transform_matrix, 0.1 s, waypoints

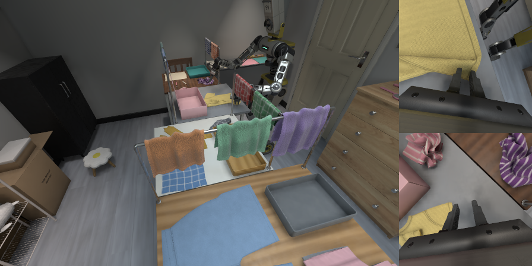R 567 -175 902, 34 -21 -91, -52 -85 0, 30. L 405 178 797, -22 -37 -90, -86 51 0, 19. Base. Camera 975 1458 1583, -12 -76 -64, -98 20 -6
right matrix: 0.781 -0.520 0.344 0.567 -0.475 -0.854 -0.213 -0.175 0.405 0.003 -0.914 0.902; gripper: 0.030
left matrix: -0.459 -0.862 -0.217 0.405 -0.779 0.508 -0.367 0.178 0.427 0.000 -0.904 0.797; gripper: 0.019
base: 0.000 0.000 0.000

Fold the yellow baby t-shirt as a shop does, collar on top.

right matrix: 0.782 -0.520 0.344 0.567 -0.475 -0.854 -0.213 -0.174 0.405 0.003 -0.914 0.902
left matrix: -0.458 -0.863 -0.211 0.409 -0.783 0.505 -0.365 0.176 0.421 -0.002 -0.907 0.794; gripper: 0.015
